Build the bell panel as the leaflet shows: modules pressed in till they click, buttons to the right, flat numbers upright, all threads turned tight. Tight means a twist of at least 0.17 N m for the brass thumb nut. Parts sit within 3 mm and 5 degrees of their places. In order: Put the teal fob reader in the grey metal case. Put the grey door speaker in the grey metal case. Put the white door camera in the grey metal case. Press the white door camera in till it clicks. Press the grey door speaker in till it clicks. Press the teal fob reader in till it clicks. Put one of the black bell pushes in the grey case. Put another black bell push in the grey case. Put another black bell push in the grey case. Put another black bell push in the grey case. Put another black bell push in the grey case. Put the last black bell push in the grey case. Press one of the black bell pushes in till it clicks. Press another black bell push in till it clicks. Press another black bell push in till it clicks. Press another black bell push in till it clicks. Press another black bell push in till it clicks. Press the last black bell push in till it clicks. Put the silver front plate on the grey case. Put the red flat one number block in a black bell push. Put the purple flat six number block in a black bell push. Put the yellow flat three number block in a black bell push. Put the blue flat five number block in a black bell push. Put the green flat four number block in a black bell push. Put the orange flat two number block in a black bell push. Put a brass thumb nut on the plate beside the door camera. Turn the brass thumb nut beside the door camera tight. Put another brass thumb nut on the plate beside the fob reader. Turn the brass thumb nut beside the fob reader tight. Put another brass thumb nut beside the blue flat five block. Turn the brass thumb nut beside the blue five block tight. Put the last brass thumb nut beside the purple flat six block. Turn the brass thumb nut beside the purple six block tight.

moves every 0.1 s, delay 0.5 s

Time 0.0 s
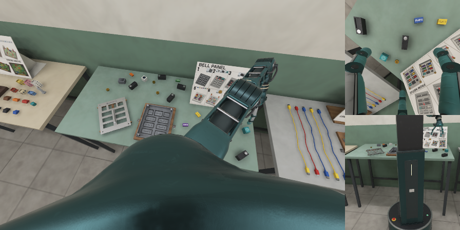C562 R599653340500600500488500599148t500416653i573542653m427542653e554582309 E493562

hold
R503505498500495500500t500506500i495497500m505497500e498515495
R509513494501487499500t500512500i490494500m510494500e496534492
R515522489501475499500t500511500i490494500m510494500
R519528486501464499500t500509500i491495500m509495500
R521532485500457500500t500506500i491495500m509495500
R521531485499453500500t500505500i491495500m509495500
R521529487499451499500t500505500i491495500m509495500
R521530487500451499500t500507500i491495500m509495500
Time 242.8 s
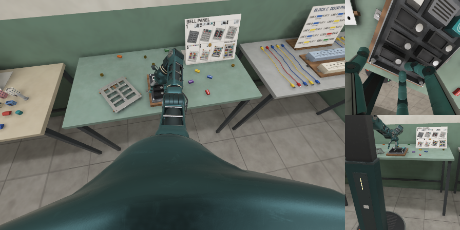C562 R486663382499600502598500518059t500414651i512507652m488507652e501609319 E493562

Rt500524501
Rt500522499
Rt500523498
Rt500522496
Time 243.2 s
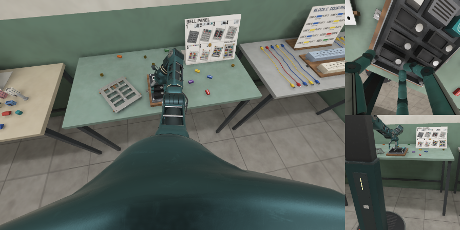C562 R486663382499600501598500518043t500430654i508505652m492505652e501609319 E493562

Rt500520495
Rt500513497
hold
hold
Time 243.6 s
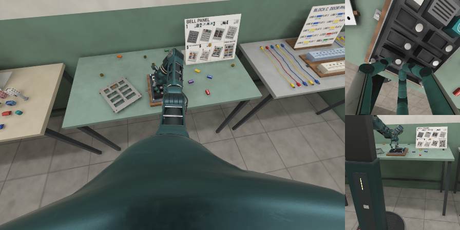C562 R486663382499600501598500518017t500466657i507504652m493504652e501609319 E493562

Rt500502499
R499500499500501500500
R497499495500506500500
R494499490499513500500
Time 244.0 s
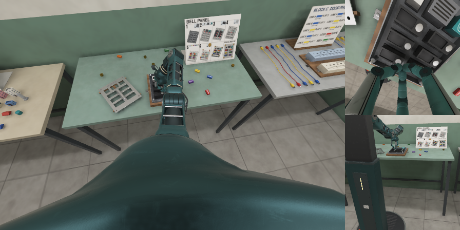C562 R486663382499600501598500518001t500491652i507504652m493504652e501609319 E493562

R491499484499523500500
R489498481499531500500
R488498479500535500500
R487497479500535500500
R489498481499529500500
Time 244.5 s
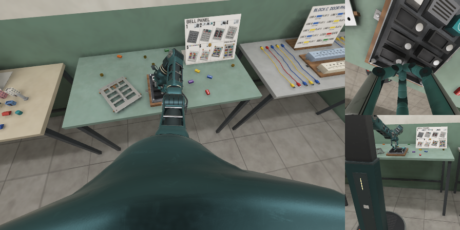C562 R486662382499600501599500515000t500492653i507504652m493504652e501610318 E493562

R491498486499520500500
R495500492500510500500
hold
hold
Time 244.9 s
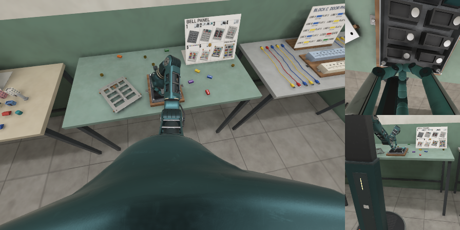C562 R482662375500600501597500475000t500492653i507504652m493504652e499624307 E493562

hold
B504500500
B516500500
R500500501 B529500500
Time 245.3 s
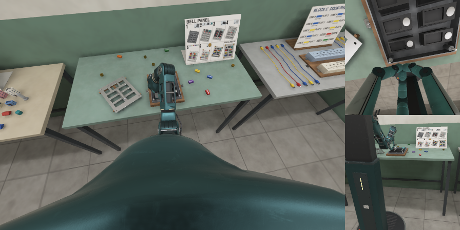C562 R478661369500600500585501447000t500492653i507504652m493504652e496631299 E493562

B534500500
B526500500
hold
R501497495500500500500
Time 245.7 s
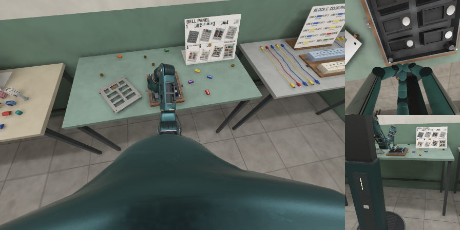C562 R478661369500600501585501447000t500492653i507504652m493504652e496631299 E493562

R501494491
hold
hold
hold
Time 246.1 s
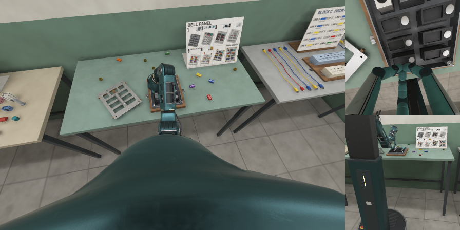C563 R478662367500600500585500447000t500492653i507504652m493504652e496631296 E493562

hold
hold
hold
hold
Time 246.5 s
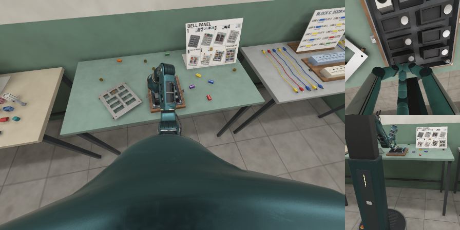C562 R478660369500600501585501447000t500492653i507504652m493504652e496631301 E493562

R500504500500501500500
R500508500500502500500
R500509499500503500500
R501507498500503500500
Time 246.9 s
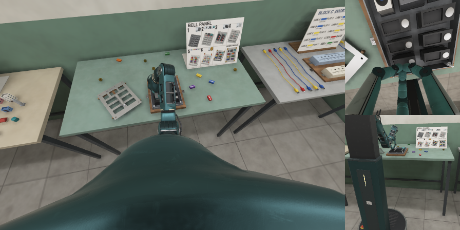C562 R478661368500600500585500447000t500492653i507504652m493504652e496631299 E493562

R501504498
hold
hold
hold
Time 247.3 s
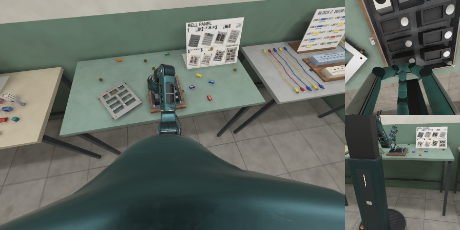C562 R478662368500600500584500446000t500492653i507504652m493504652e496631298 E493562

hold
hold
hold
R499506502
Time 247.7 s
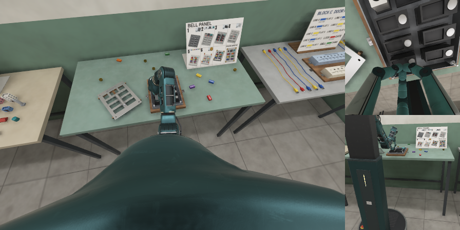C562 R478664368500600500582500443000t500492653i507504652m493504652e496632297 E493562

R499512503
R500516502
R500515501500501500500
R500515500t500502499m502499499
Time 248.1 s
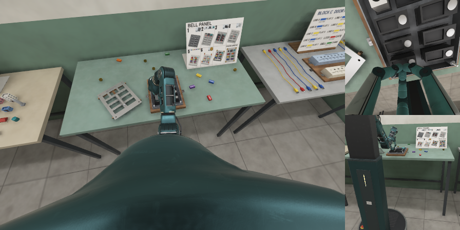C562 R478664368500600500582500443000t500492653i507504652m493504652e496632297 E493562

R501519500t500502499m502499499
R501519500i497498499m502499500
R501516501t500503499i496498498
R501507501498500499500i494497498m503498501
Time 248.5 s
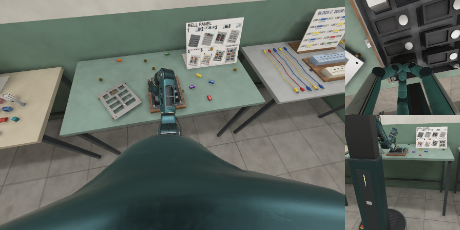C562 R478668368500600500583500443000t500492652i507504652m493504652e496632296 E493562

R501496501i497498499m503498502
R501488502t500502500i498499499
R500483504t500502499m502499499
R498487511t500502499m501499498
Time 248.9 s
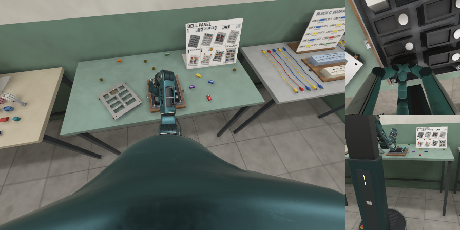C562 R478669370499600502582502443000t500493651i507504652m494503650e496633298 E493562

R496494519
R495499526
R495501527
R497507518
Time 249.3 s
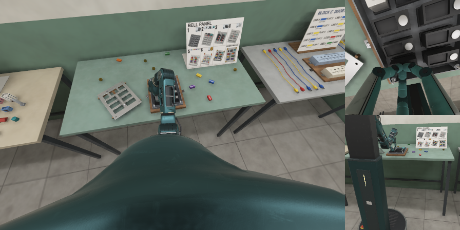C562 R478667368500600500582500443000t500492653i508504653m493504654e496632296 E493562

R499513506
R500516499
R500515499
R500516500t500502499m502499499
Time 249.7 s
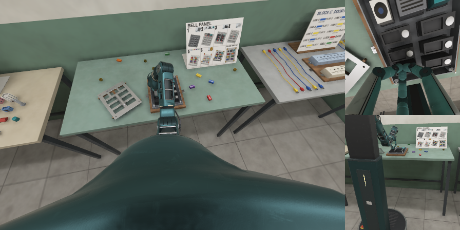C562 R477664376500600500582500443000t500492653i508504652m493504653e495627304 E493562

R500520500t500502499m502499499
Rt500502499i497498499m502499499
R501517500t500502499i496497498m502499499
R501507500t500503499i494497497
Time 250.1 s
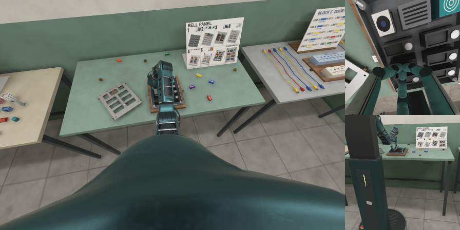C562 R476668380500600500582500443000t500492652i508504652m493504652e495624306 E493562

R501496500i493496497m503498500
R500488501i495497498m502499500
R500483504t500502500i497498499m501499500
R498487510t500502499i498499499
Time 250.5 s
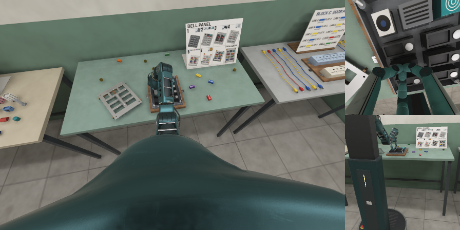C562 R476669382500600502582501443000t500493651i507504652m494503651e494625308 E493562

R496494519
R495499527t500502499
R495502528
R497507518
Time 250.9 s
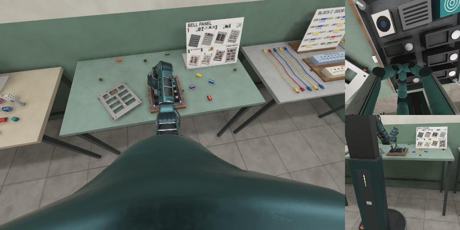C562 R476667380500600500582500443000t500492652i507504652m493504652e495624305 E493562

R499513506t500502499
R500515499
R500515499
R500517499t500502499
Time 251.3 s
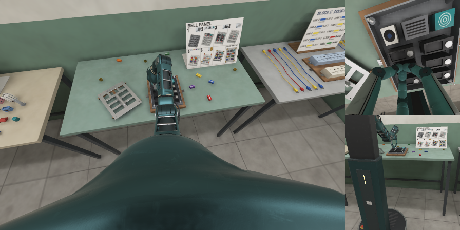C562 R475664388500600500582500443000t500492652i507504653m493504652e494617313 E493562

R501521498t500502499
R502521497
R502518497t500500501i497498498
R502509497t500500502
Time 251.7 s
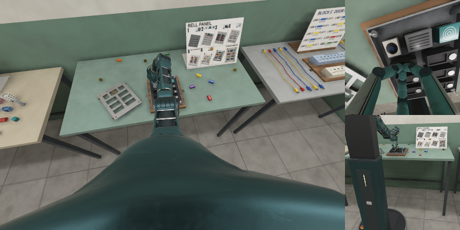C562 R474668393500600500582500443000t500492652i507504653m493504652e493612317 E493562

R502498497t500499503
R503490498t500499503i498499499
R507485500
R516487502t500501499
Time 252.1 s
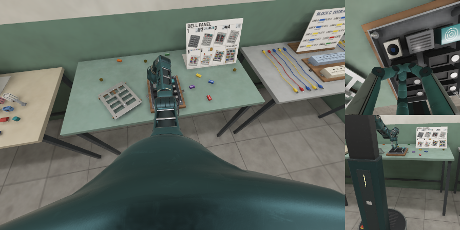C562 R473669395499600503582502443000t500494650i508504652m492504652e493612319 E493562

R526494503t500502498
R533499505
R536500508
R536501507
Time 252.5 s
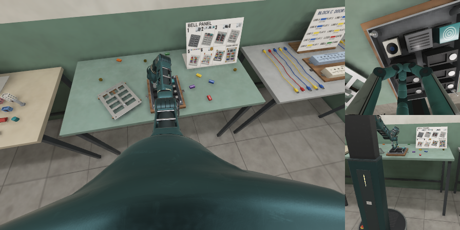C562 R474667392500600500582500443001t500492654i508504652m492505653e493613316 E493562

R534501506
R521506503
R508513501
R500517500
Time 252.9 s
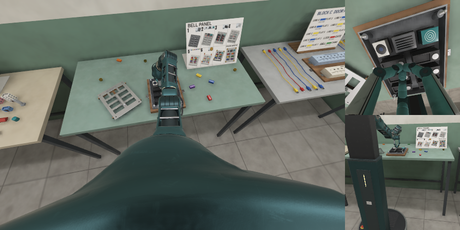C562 R484664394500600500582500443000t500492653i508504652m492504653e498610318 E493562

R500516501
R500516500t500501499m502499499
R500519499t500501498m503498498
R500520500
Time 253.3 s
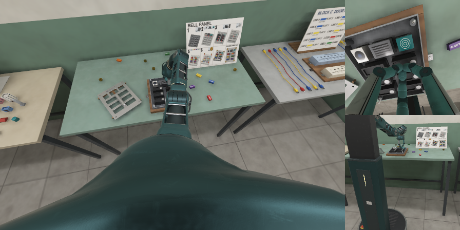C562 R496665396500600500582500443000t500492653i508504652m492504653e505606320 E493562

Rt500501498i496498498
Rt500501499i495497498m504498500
Rt500501500i493496498m504498501
R500515500t500502502i496498499m506496500
